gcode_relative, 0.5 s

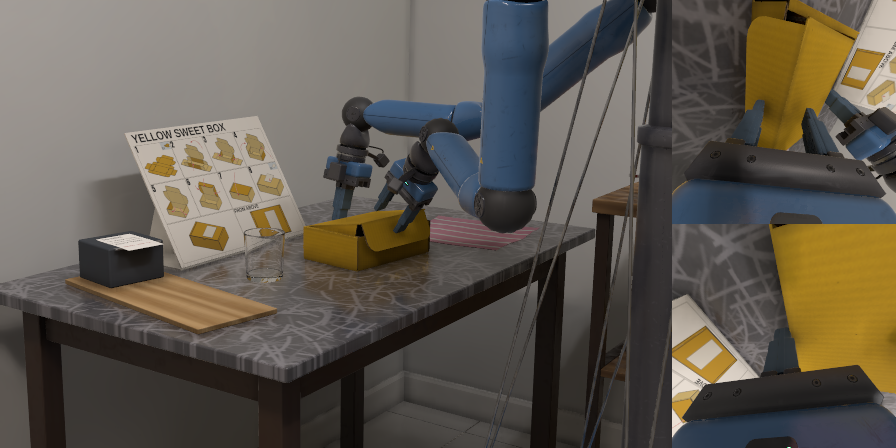R 640 44 825, 9 17 -98, -99 -4 -9, 0. L 489 44 848, 61 -7 -79, 79 6 61, 54. Base. Camera -893 1571 1271, 70 -69 -21, -70 -71 1

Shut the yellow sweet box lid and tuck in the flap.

T1 G91 G1 X0.0 Y0.0 Z0.0 A0.0 B0.0 C0.0 S0.1
T2 G91 G1 X14.1 Y0.9 Z38.7 A0.1 B-0.2 C0.0 S53.6
